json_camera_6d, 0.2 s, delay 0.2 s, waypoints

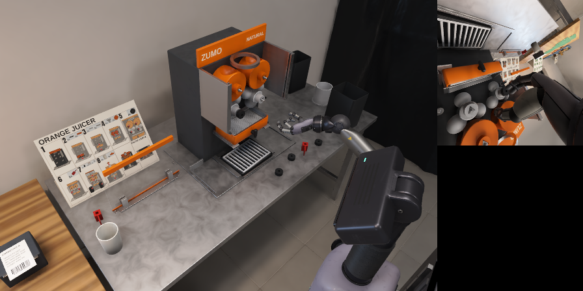R 257 -101 1229, -57 -55 61, -75 65 -12, 43, tips 12 12 104, 19 67 105, 5 67 105, -9 34 55. Base. Camera 1775, 0 -74 -68
{"arm": {"position": [0.257, -0.101, 1.229], "rotation": [0.333, 0.524, 0.784, -0.750, 0.651, -0.116], "gripper": 0.043, "thumb": [0.012, 0.012, 0.104], "index": [0.019, 0.067, 0.105], "middle": [0.005, 0.067, 0.105], "ring": [-0.009, 0.034, 0.055]}, "base": [0.000, 0.000, 0.000]}

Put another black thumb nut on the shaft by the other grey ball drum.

{"arm": {"position": [0.261, -0.094, 1.228], "rotation": [0.419, 0.373, 0.828, -0.606, 0.794, -0.052], "gripper": 0.053, "thumb": [0.012, 0.007, 0.104], "index": [0.020, 0.072, 0.105], "middle": [0.005, 0.073, 0.105], "ring": [-0.009, 0.034, 0.055]}, "base": [0.000, 0.000, 0.000]}
